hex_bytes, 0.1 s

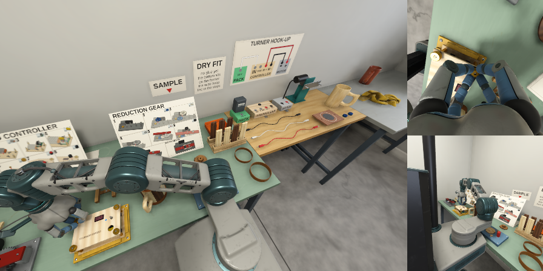R -474 618 167, 0 100 0, -4 0 100, 14, tips 0 -16 157, 17 0 157, 0 17 157, -17 0 157. Base. Camera 699, 0 71 70, 100 0 0

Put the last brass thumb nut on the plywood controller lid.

800800800801801A86FF6800800800800800800800800800800800800800800800
